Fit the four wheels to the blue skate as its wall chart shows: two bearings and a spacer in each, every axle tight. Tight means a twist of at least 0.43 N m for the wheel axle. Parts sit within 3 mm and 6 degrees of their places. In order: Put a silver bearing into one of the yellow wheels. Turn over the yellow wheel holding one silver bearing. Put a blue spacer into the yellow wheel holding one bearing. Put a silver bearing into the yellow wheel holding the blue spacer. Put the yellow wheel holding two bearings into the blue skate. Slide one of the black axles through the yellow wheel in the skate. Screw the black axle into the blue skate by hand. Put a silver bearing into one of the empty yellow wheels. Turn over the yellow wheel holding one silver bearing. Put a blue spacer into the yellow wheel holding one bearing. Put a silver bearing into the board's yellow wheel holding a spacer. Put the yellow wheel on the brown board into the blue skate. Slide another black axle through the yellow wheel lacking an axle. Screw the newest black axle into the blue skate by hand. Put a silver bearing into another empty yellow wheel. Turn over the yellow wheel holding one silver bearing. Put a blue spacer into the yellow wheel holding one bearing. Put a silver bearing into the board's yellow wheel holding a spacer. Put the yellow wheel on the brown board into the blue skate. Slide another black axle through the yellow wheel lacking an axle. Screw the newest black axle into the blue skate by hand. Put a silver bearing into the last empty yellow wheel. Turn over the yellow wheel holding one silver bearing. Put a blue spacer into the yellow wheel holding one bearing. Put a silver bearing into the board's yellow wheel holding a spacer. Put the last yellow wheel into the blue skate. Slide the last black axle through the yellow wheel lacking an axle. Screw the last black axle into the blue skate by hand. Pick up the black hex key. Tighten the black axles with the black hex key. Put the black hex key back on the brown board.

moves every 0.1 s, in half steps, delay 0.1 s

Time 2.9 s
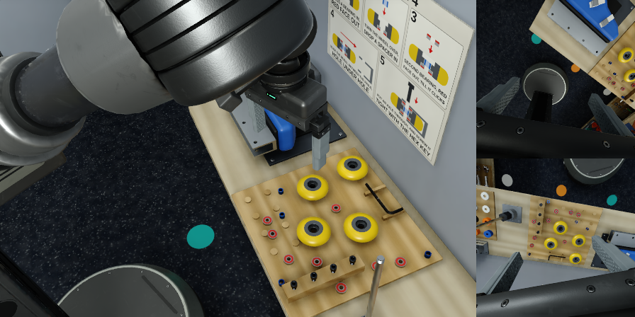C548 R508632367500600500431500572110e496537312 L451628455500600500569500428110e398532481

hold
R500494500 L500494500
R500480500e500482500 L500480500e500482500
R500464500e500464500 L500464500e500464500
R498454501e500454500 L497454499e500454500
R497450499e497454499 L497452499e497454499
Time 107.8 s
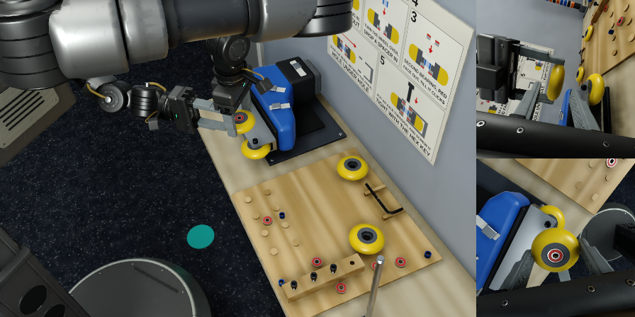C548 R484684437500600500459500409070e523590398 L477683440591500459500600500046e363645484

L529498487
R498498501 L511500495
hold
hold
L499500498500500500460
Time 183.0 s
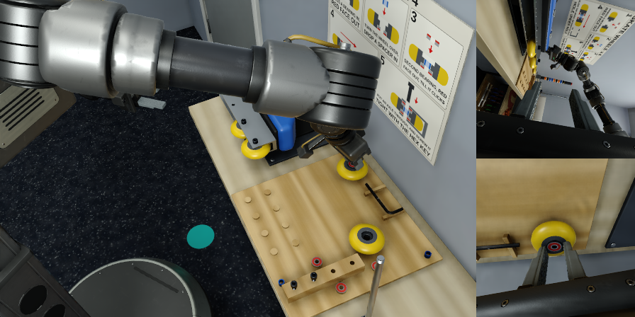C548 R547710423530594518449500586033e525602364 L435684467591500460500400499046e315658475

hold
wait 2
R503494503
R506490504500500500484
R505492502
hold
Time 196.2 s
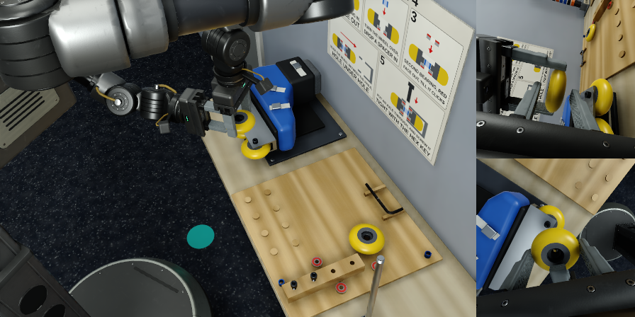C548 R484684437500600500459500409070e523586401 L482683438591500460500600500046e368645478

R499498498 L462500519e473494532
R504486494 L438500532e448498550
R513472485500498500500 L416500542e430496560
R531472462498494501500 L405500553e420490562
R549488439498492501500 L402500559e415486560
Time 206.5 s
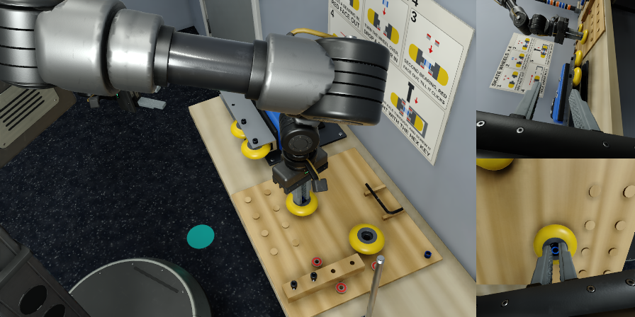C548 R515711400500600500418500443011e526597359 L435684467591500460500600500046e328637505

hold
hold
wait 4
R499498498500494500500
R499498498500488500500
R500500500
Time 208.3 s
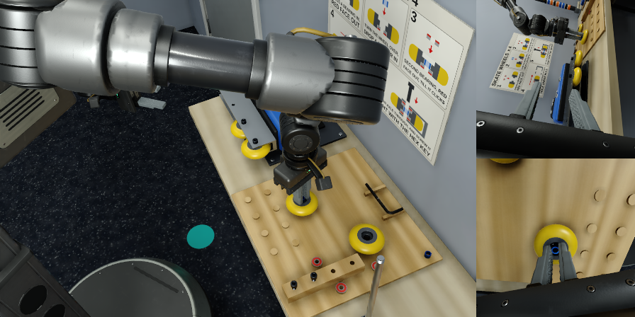C548 R515711400500600500423500436012e526596359 L435684467591500460500600500046e328637505

hold
hold
hold
R500486491
R502472479500500500514
R504470455
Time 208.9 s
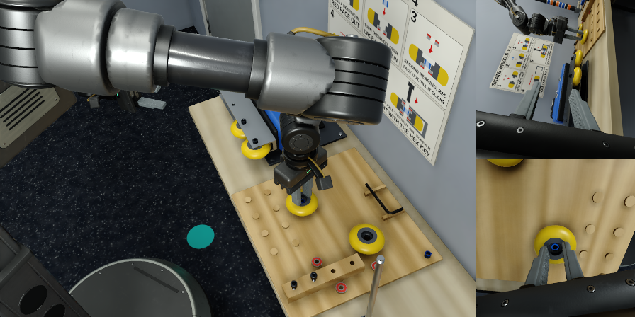C548 R515709399500600500423500436022e527596358 L435684467591500460500600500046e328637505

R507478427
R511488401
R512498390
R510504395
R508510411
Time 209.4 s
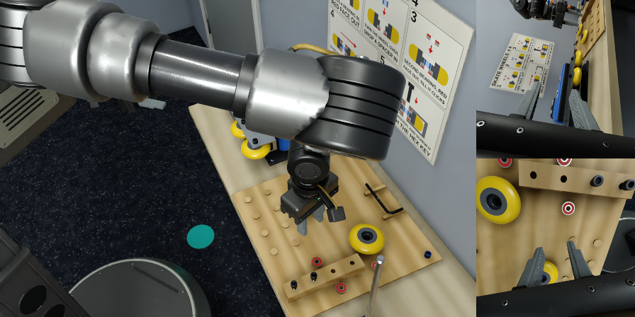C548 R518706376500600500423500436036e524589339 L435684467591500459500600500046e328637505

R506512436
R504512461
R501508482
hold
R500500500
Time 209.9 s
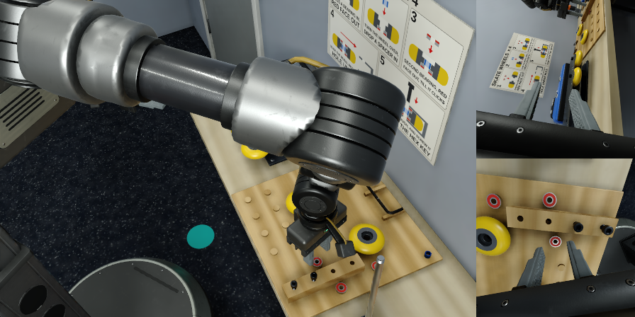C548 R519708363500600500423500436036e521586330 L435684467591500460500600500046e328637505

hold
R500502500
R500510500
R500520500
R499530503
R500532500e507518525
R500526500
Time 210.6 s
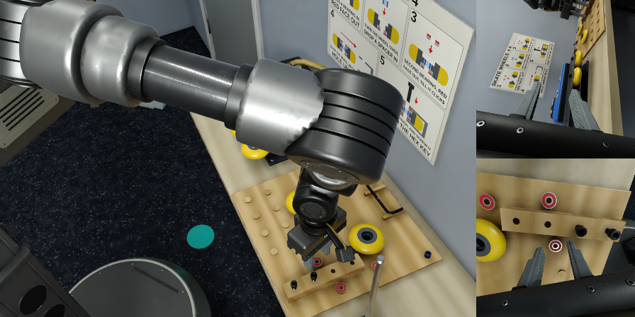C548 R519714363500600500423500436036e522588332 L435684467591500460500600500046e328637505

R501514502
R497506499
hold
hold
R500500500500500500464
hold
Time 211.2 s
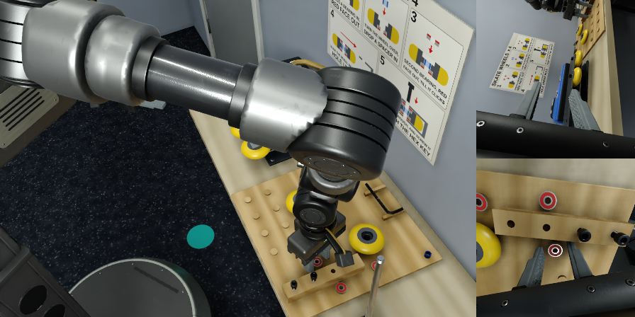C548 R519716363500600500423500436036e522591335 L435684467591500460500600500046e328637505

hold
R500500500
hold
hold
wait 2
R499484507
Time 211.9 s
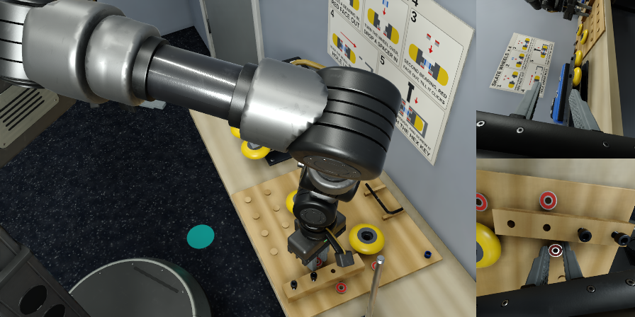C548 R519716363500600500423500436021e523591335 L435684467591500460500600500046e328637505

R499466518
R495460544
R491464572
R489478597
R489492612
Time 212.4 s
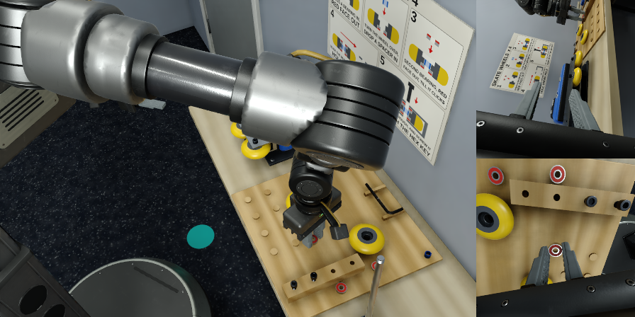C548 R518708375500600500423500436021e523588336 L435684467591500460500600500046e328637505

R490500610e518522589
R491500592e512516582
R493498567
R495500537
R498500516
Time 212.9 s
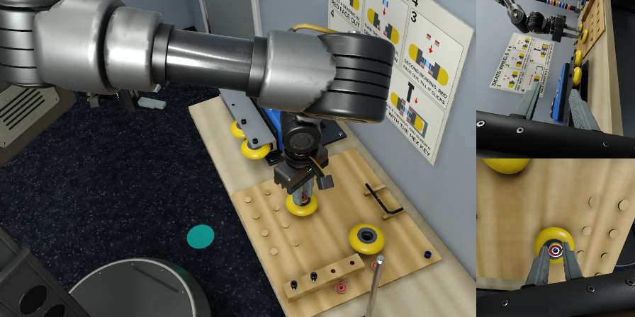C548 R515708399500600500423500436021e527594357 L435684467591500460500600500046e328637505

R500500504
hold
hold
R498504501
R500508500
R500512500
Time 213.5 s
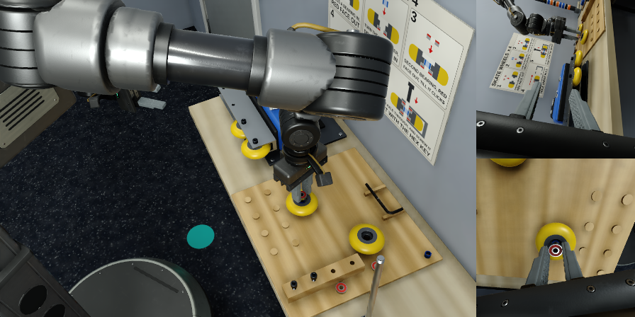C548 R515708400500600500423500436021e527594359 L435684467591500460500600500046e328637505

R499514498
R500510500
R500504500
R500502500
R500500500500500500515
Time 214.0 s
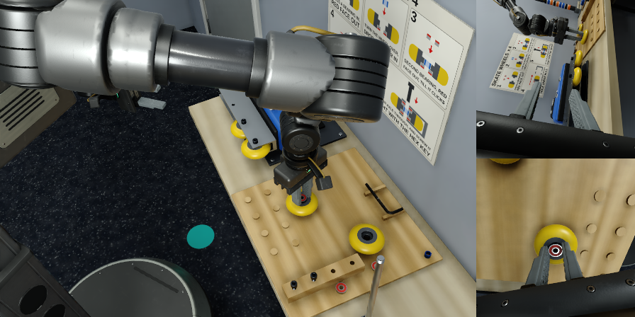C548 R515711400500600500423500436021e527596360 L435684467591500460500600500046e328637505

R500500500500500500507
hold
hold
hold
R499494498
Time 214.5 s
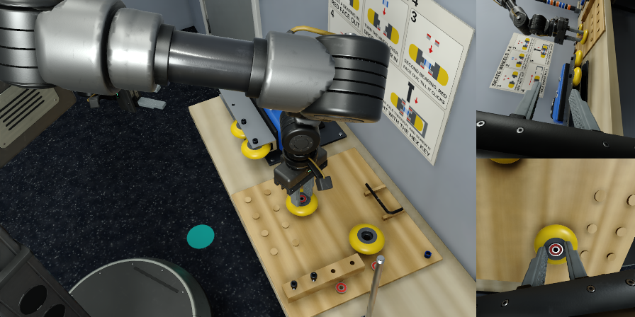C548 R515711400500600500423500436028e527596360 L435684467591500460500600500046e328637505

R499490498500500500485
hold
hold
hold
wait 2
R500504500
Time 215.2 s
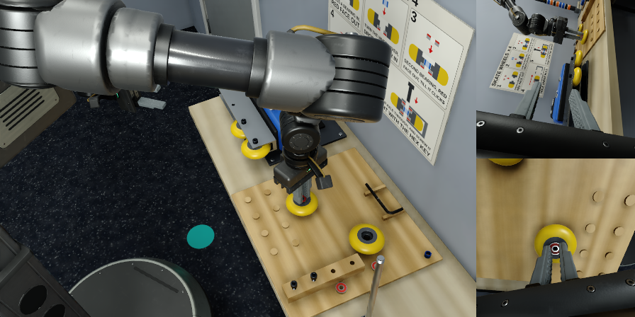C548 R515710400500600500423500436013e527595359 L435684467591500460500600500046e328637505

R500508500
R498510501
R498508501
R500508500
hold
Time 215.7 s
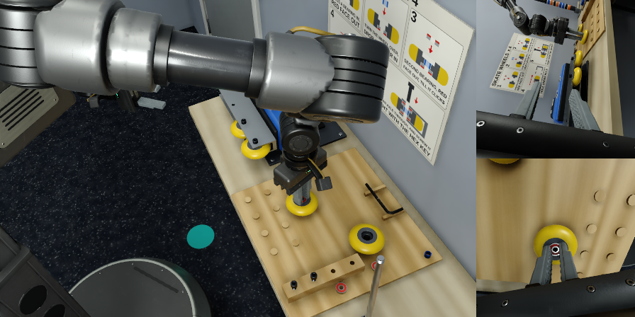C548 R515711400500600500423500436013e526596360 L434684467591500460500600500046e328637505

hold
hold
R500496500500494500500
R500486500500484500540
R500482500500462500540
R496486500500442500540
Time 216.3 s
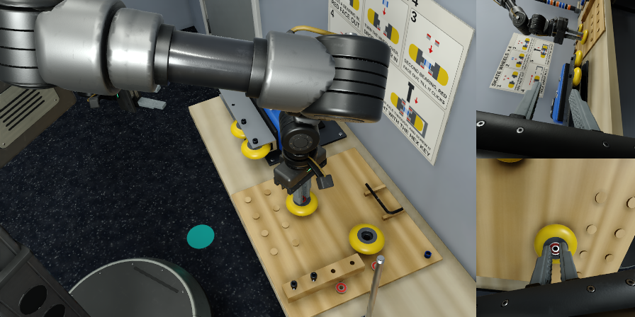C548 R515710400500600500427500431013e527595359 L435684467591500460500600500046e328637505

R496492500500428500540
R496498500500426500540e503490507
R498500501500444500540
R498500501500466500530
R500500500500484500500
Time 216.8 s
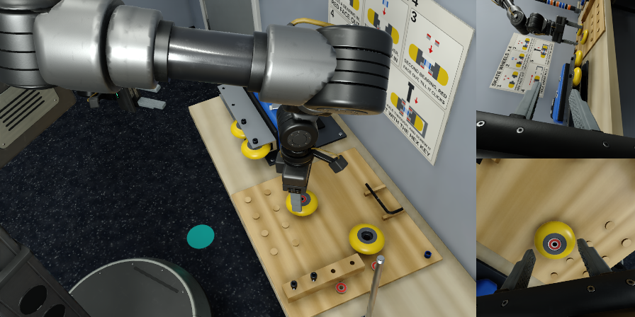C548 R514708400500600500478500403074e527593360 L435684467591500460500600500046e328637505

hold
hold
hold
R500510500
R497520499
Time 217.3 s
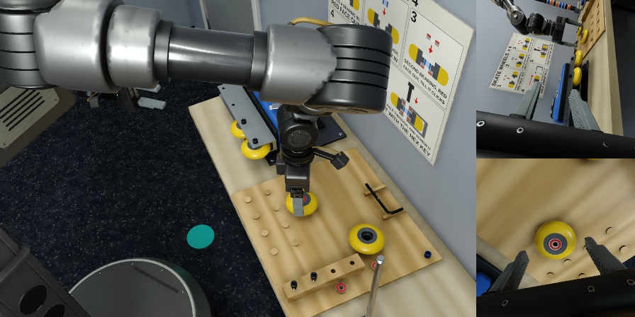C548 R514709400500600500485500401090e527593360 L435684467591500460500600500046e328637505

R497526499
R500530500
R500524500
R500514500
R500506500
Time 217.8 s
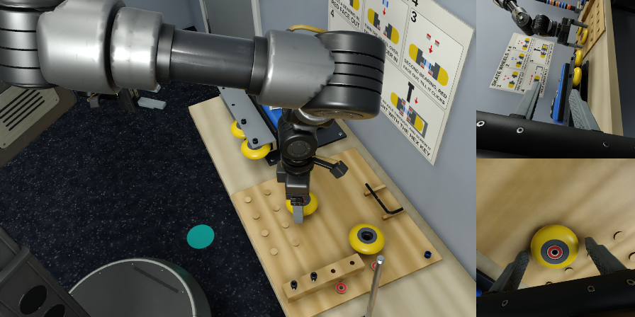C548 R514715400500600500485500401090e526597363 L435684467591500460500600500046e328637505

hold
hold
R500500500500500500460
R500500500500500500460
R500500500500500500460
R500500500500500500460
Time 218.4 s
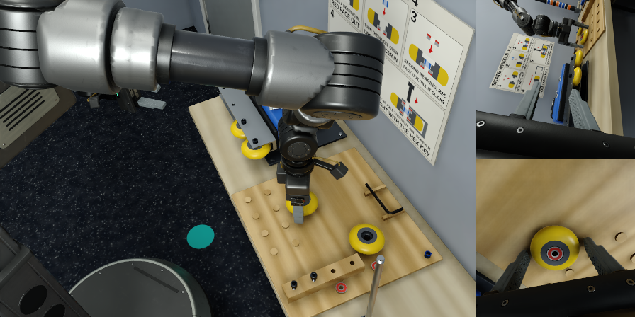C548 R514716400500600500485500401079e526598363 L435684467591500460500600500046e328637505

R500498500500500500490
R500498500500500500490
R500500500500500500490
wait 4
R495476504
R490450511500498500500
